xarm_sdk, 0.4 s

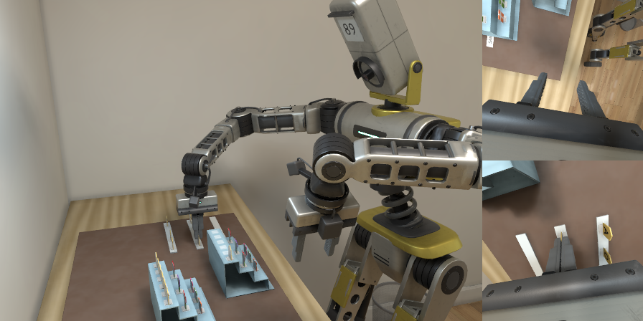R 493 -249 47, 1 0 -100, 98 -18 0, 0. L 444 243 220, -9 -33 -94, -98 18 3, 52. Base. Camera 856 816 605, -41 -86 -29, -90 43 -2
right.set_servo_cartesian([493.3, -248.8, 46.6, 179.7, -0.3, 79.7])
right.set_gripper_position(2)
left.set_servo_cartesian([444.1, 242.7, 220.4, 178.2, -20.0, -99.8])
left.set_gripper_position(404)
base.move(0.0, 0.0, 0.0)

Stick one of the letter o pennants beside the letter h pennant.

right.set_servo_cartesian([494.4, -227.3, 109.8, 179.7, -0.2, 79.6])
left.set_servo_cartesian([444.4, 242.8, 220.8, 178.2, -20.0, -99.8])
base.move(0.1, 0.0, 0.0)
